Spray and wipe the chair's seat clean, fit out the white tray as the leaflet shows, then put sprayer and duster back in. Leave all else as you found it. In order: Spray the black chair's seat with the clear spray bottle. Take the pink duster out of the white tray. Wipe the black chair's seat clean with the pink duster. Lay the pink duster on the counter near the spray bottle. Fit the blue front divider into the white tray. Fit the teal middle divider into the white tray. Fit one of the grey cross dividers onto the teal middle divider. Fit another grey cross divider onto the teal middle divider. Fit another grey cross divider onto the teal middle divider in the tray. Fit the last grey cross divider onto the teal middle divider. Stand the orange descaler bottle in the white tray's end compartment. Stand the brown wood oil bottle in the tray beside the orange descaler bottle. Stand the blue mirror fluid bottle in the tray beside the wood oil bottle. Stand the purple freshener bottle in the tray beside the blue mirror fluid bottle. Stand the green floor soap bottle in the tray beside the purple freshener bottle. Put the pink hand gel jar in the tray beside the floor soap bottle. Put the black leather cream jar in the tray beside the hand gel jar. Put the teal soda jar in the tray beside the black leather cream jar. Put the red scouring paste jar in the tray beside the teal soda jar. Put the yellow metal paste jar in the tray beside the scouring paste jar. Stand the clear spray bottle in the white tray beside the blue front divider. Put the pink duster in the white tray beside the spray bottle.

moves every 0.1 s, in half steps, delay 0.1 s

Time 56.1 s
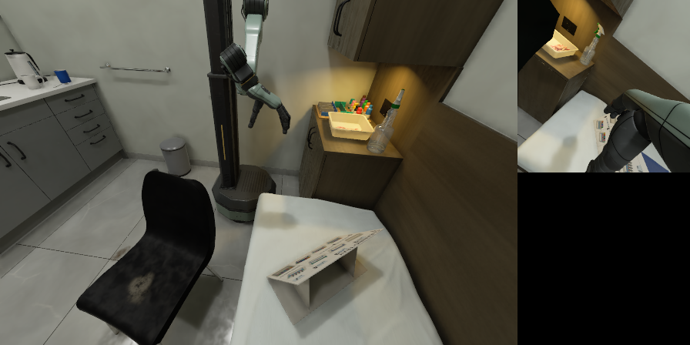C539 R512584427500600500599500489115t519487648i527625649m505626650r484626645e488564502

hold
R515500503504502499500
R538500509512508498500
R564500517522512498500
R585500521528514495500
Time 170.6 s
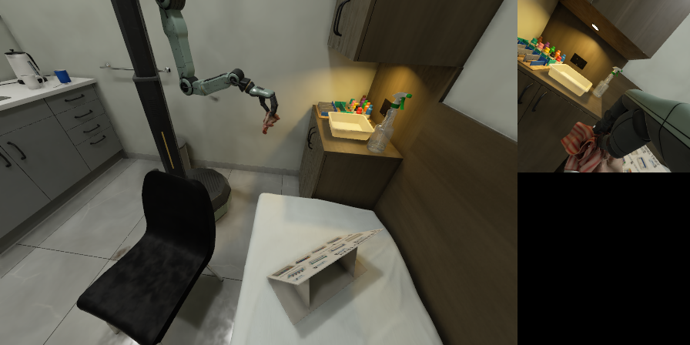C539 R524602515535593491590463477000t517547648i534556649m505563652r483558646e396581557

B567497463
B566498465
B566498465
B565497463
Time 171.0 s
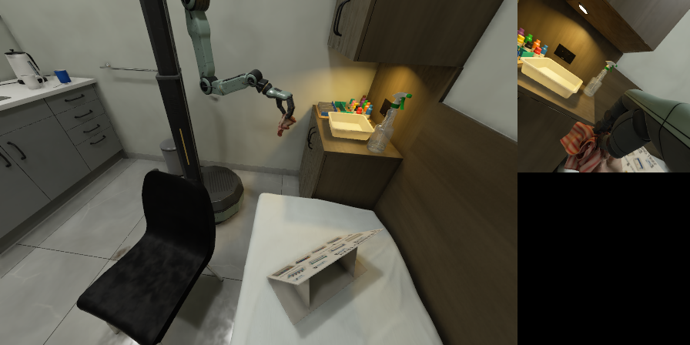C539 R546602507534593487587463466000t517547648i534556649m505563652r483558646e425581565

B564497463
R500500498 B563498467
B562498468
B560498466
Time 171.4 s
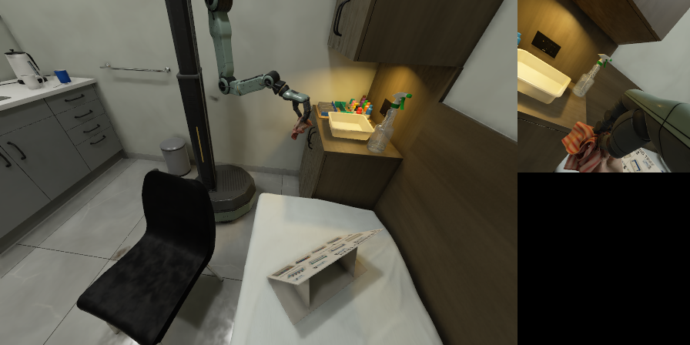C539 R567602497532593483582463457000t516547648i534556649m505563652r483558646e453581568

B558498467
B556498469
B555498471
B552498472
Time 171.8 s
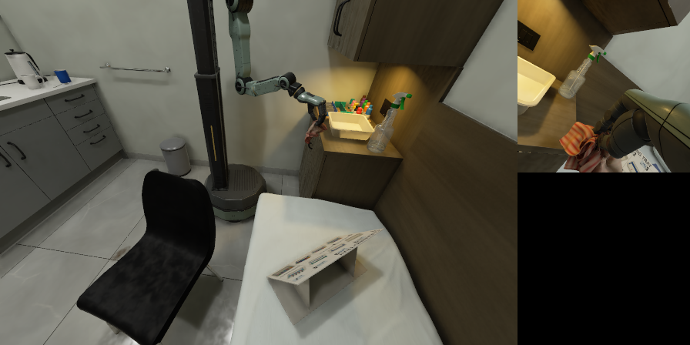C539 R584602486530593480577463448000t516547648i534556649m505563652r483558646e479581569

B550498473
B547498476
B545499478
B542499480
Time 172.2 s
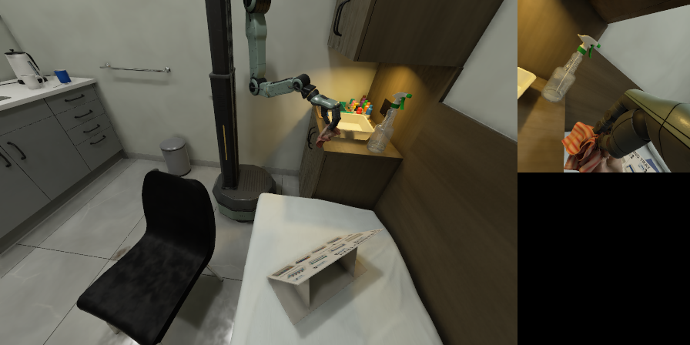C539 R598602476529593477573463442000t516547648i534556649m505563652r483558646e501581567

B539499480
B536499481
R500500502 B533499484
B530499486
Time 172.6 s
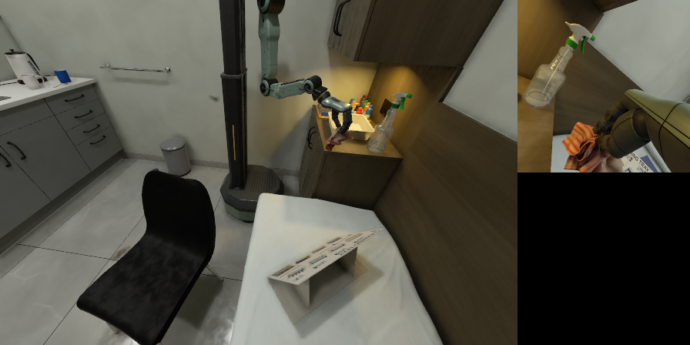C539 R608602467527593475568463437000t516547648i534556649m505563652r483558646e518581564

B527500488
B523500491
Rm501486493 B520500491
R498498500 B516500491
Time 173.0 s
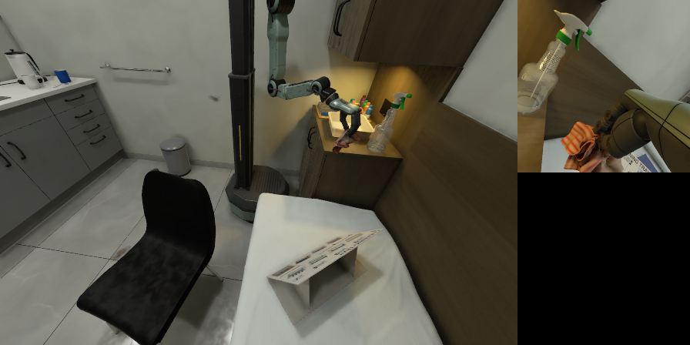C539 R615602461526593474566463434000t516547648i534556649m505563652r483558646e529581562

B513500493
B509500494
B506500495
hold
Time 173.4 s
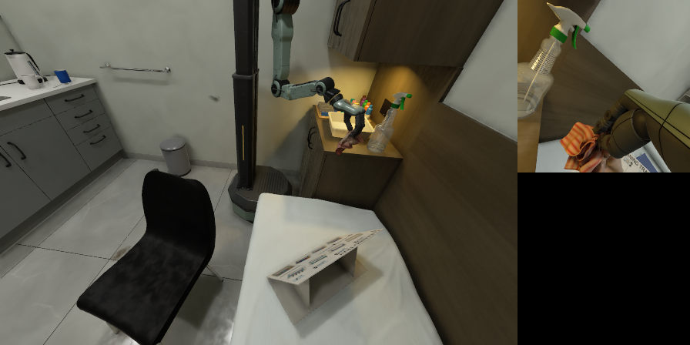C539 R619602458525593474565463433000t516547648i534556649m504563652r483558646e535581560

hold
hold
B500500500
hold
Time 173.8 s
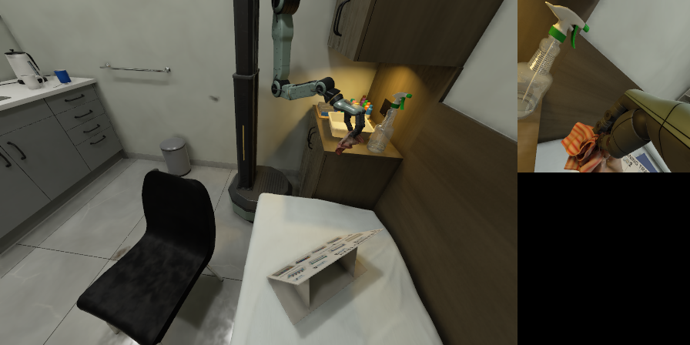C539 R618602458526593474565463433000t516547648i534556649m504563652r483558646e536581560

hold
hold
hold
hold
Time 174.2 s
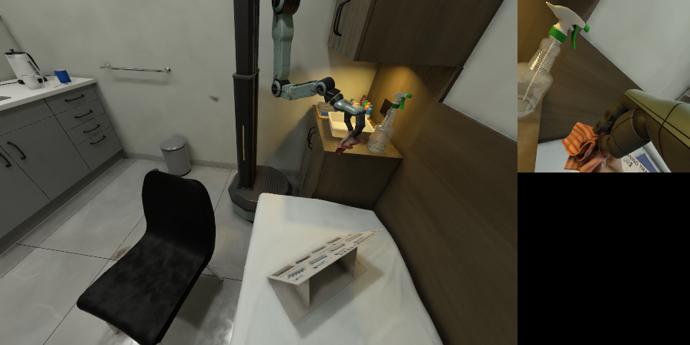C539 R619602458525593474565463433000t516547648i534556649m504563652r483558646e536581560

hold
hold
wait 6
R510504522505496505500
R523508549508492511500
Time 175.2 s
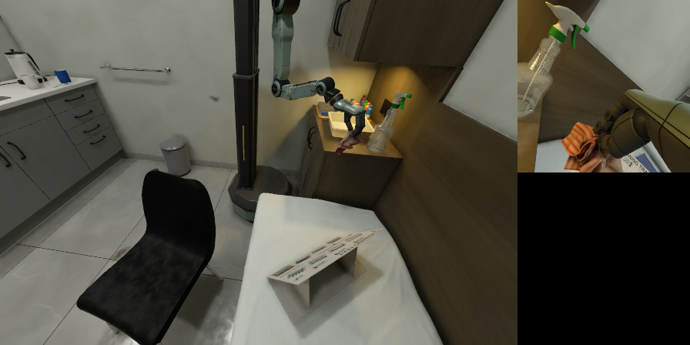C539 R619602458525593474565463433000t516547648i534556649m504563652r483558646e536581560

R534514571511490516500
R540518584515486517500
R543518590517486517500
R541516588517486517500
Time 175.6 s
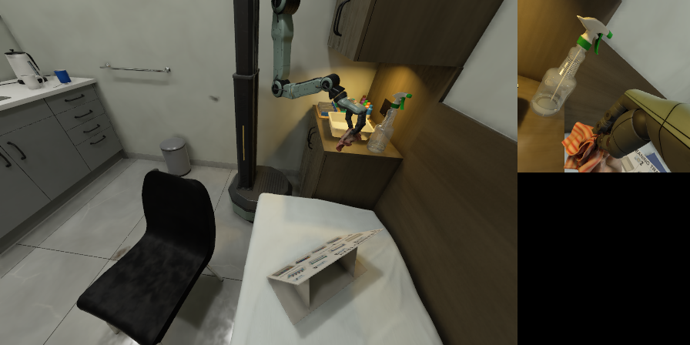C539 R625605473517597483573476436000t516547648i534556649m504563652r483558646e536581561

R534512573515488514500
R524510554510492510500
R514516532507496507500
R507526515
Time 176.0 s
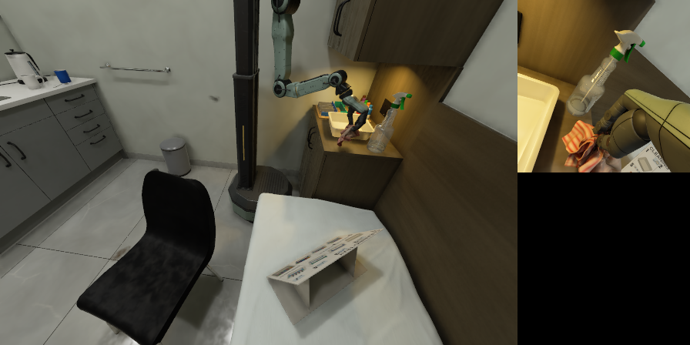C539 R632608490507600494580491440000t516547648i534556649m504563652r483558646e539581560

R503544504
R500558500
R500564500
R500562500
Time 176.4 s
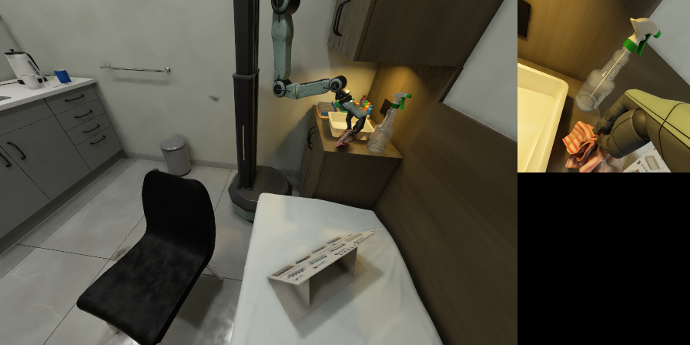C539 R633618491506600496580493441000t516547648i534556649m504563652r483558646e538581562

R500558500
R500550500
R500530500
hold
